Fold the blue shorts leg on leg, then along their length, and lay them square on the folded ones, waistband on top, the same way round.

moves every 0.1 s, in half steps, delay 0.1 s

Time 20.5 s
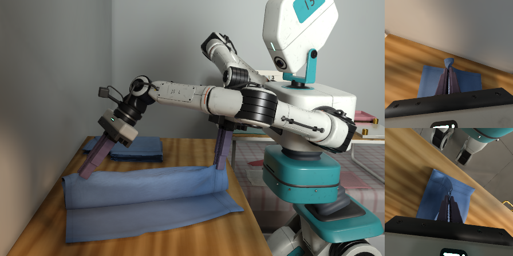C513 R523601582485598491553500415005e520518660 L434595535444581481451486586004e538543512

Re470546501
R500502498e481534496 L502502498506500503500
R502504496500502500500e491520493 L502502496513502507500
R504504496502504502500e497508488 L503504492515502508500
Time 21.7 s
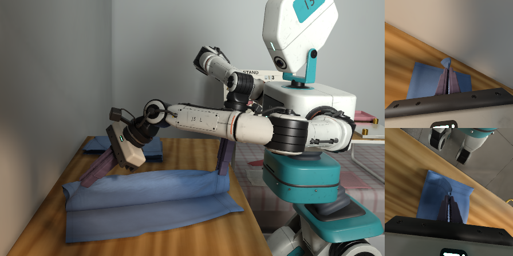C513 R525605579483598495546503411005e515528654 L436599531429569513461446575004e554554493

R507512489502506502500 L506514485532502517500
R509512487 L506514485530502515500
R509514487500502502500 L506516485530502515500
R507516489502504500500 L506516485528500515500
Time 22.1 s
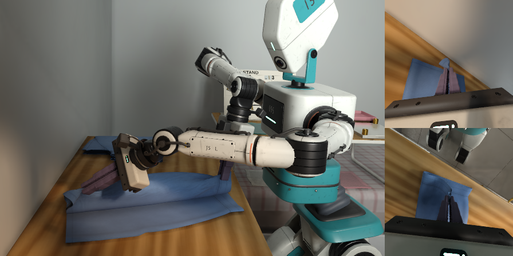C513 R527607576482598497542505410005e517529649 L438602528422555529470426560004e563563487

R505514489502504500500 L506516485526500513500
R507514489 L505514487525502511500
R507514489502502500500 L505516487523502512500
R505512491 L505514487521500510500
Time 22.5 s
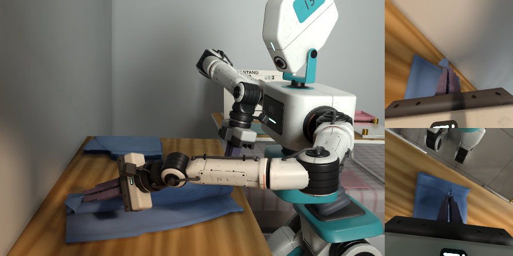C513 R528611573482598498540506409005e518530645 L439605525417540540479413543004e569572485

R505510491500502502500 L505512489517500510500
R503508494500502502500 L503510494515500508500
R504508496 L502508496513500507500
L500504496
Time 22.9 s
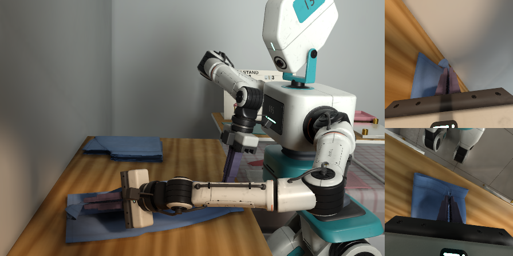C513 R529613572481598499539507408005e519531642 L440608522415528545485406531004e572582485

R502500498
hold
hold
L500500500
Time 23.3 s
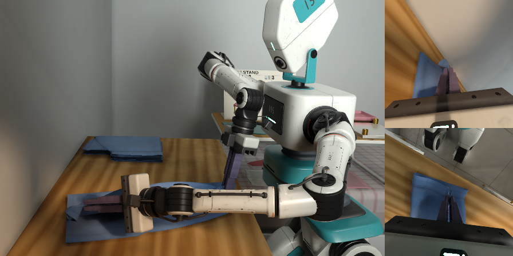C513 R529614571481598499539507408005e519532641 L440609522415525545487405528004e573584486

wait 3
R502506498500502496500 L502504496498500498500
R503512494501502492500 L503506492494502497500
R503516492501502488500 L503510490491502495500
R505518489499502488500 L503512490489502493500
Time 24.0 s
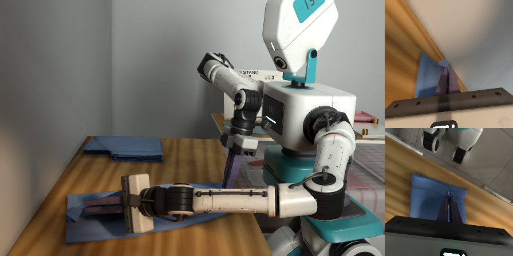C513 R530615570484599500538506408005e518533641 L441610521415528545486406530004e573583485

R505518487499502486500 L503514488487502493500
R505518487500502486500 L505512487487502493500
R503516492501502488500 L503512488489502493500e496482498
R503512494499500492500 L503508492491502495500e496484498
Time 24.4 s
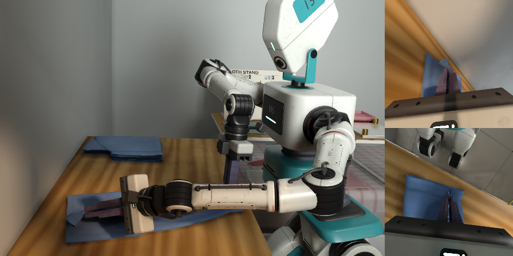C513 R530619568494600500537502407005e516539640 L442612519418536544482410539004e572580485

R502508496 L502504496
R502504498500500498500
hold
hold
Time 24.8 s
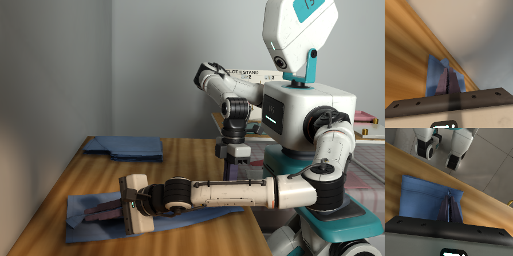C513 R531621567498600499537500407005e516541640 L442614517419539543480412542004e571578485

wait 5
R500500502500502500514
hold
R500500500500500500500
hold
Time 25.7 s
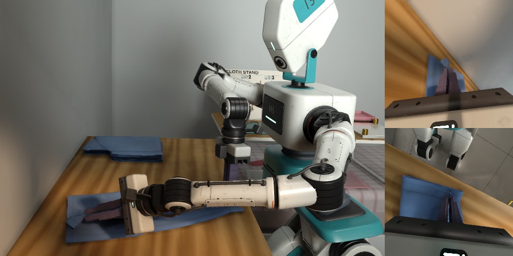C513 R531621567498600499537500407019e516541640 L442614517419539543480412542004e571578485

R500500498500500500519
R502498496
R501496494e499512494
Re494526497
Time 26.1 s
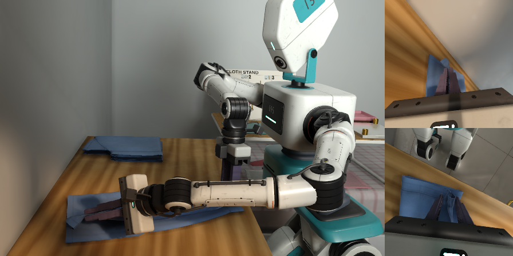C513 R531621567498600499537500407038e516541639 L442614517419539543480412542004e571578485

Re488536501
R498500498500500500516e490532501 L500500500500500500511
R499496494e498518496
R499492492500500500510 L500500500500500500527
